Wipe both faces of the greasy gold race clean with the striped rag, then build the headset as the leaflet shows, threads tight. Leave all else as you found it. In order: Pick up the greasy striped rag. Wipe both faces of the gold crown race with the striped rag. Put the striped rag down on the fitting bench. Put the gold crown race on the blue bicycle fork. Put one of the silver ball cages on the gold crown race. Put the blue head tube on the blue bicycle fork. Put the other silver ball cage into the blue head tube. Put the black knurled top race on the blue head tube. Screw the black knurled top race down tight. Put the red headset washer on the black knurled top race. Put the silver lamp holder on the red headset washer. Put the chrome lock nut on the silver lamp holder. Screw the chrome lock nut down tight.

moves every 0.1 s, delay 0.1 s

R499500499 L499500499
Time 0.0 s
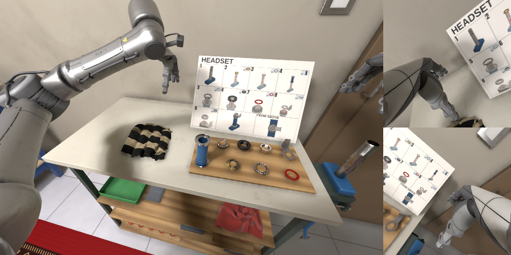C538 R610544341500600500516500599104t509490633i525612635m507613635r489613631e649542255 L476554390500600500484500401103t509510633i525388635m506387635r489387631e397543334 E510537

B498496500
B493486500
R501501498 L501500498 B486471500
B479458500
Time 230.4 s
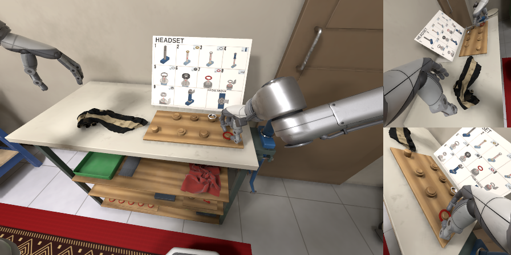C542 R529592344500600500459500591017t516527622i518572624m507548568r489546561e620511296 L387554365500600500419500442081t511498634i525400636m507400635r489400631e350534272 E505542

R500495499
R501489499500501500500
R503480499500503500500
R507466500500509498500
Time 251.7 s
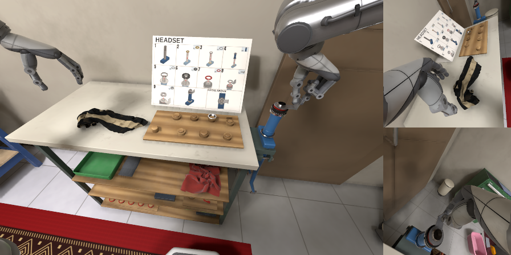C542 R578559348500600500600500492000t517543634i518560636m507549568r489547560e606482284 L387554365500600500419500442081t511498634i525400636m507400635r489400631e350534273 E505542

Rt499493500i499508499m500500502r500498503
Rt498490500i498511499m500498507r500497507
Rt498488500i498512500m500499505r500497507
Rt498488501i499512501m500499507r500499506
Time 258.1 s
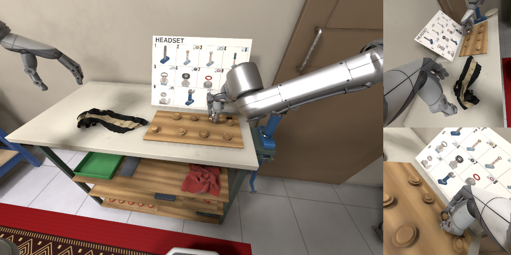C542 R517590369498600505472494596016t515528634i516572635m507548568r489546560e604511310 L387554365500600500419500442081t511498634i525400636m507400635r489400631e350534272 E505542

Rt503530489
R501494499t503530489e497492497
R501484499t503530489e497484493
R507471496t503530489
R517460492t503530490
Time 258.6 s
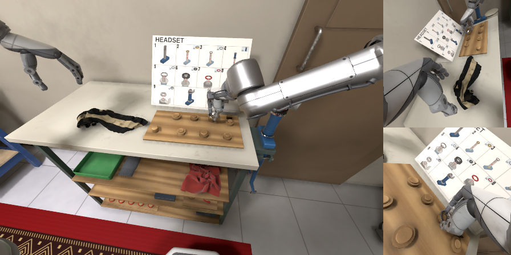C542 R517587369498600505472494596016t515528634i516572635m507548568r489547560e604508308 L387554365500600500419500442081t511498634i525400636m507400635r489400631e350534272 E505542

R528452488t503530490
R536447485t503530489
R541447482t503530489e525473451
R543449481t503530489
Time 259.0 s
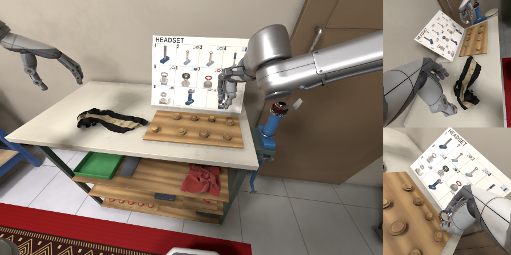C542 R529566364498600506472494596016t515528634i516572635m507548568r489547560e615496290 L387554365500600500419500442081t511498634i525400636m507400635r489400631e350534272 E505542

R547456480499500499500t503530489
R552467478t503530489
R555480477t503530490
R554490477t503530490
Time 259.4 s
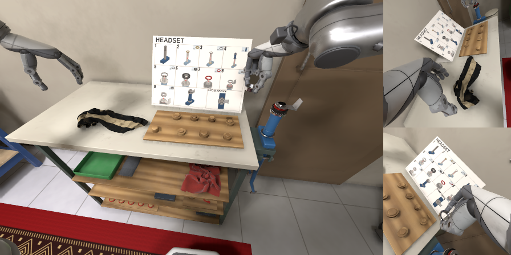C542 R548550356498600506472494596016t515528634i516572635m507548568r489547560e629495270 L387554365500600500419500442081t511498634i525400636m507400635r489400631e350534273 E505542

R546497480t503530489e523514463
R536499485t503530489e516511472
R522500491t503530489e509507484
R510501495t503530489e504503494
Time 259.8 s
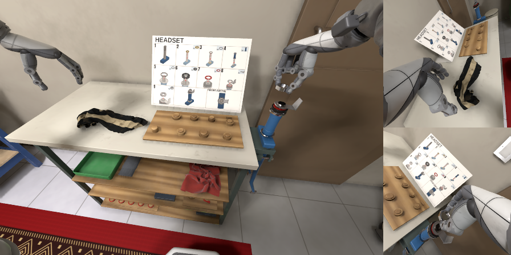C542 R564547350498600506472494596016t515528634i516572635m507548568r489547560e635500259 L387554365500600500419500442081t511498634i525400636m507400635r489400631e350534273 E505542

Rt503530489e500499500
Rt503530489
Rt503530490
R501506499t503530490
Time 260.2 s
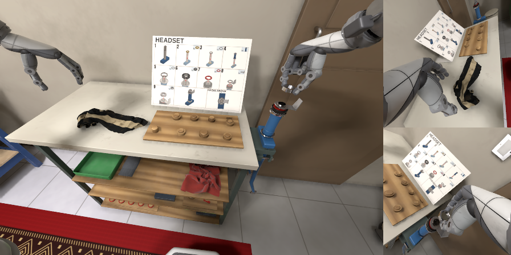C542 R567548349498600505472495596016t515528634i516572635m507548568r489547560e637501257 L387554365500600500419500442081t511498634i525400636m507400635r489400631e350534273 E505542

R501516499t503530489
R501523499t503530489
R501526499t503530489
R501523499t503530489
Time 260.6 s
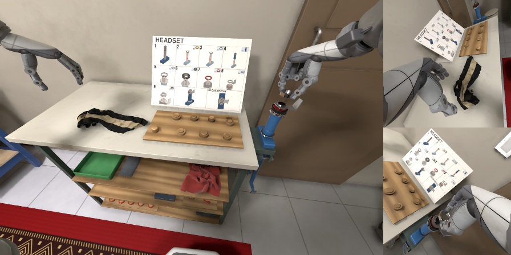C542 R567553349499600505472495596016t515528634i516572635m507548568r489547560e637503258 L387554365500600500419500442081t511498634i525400636m507400635r489400631e350534273 E505542

R501517499t503530489
R501510499t503530489
Rt503530489
Rt503530490
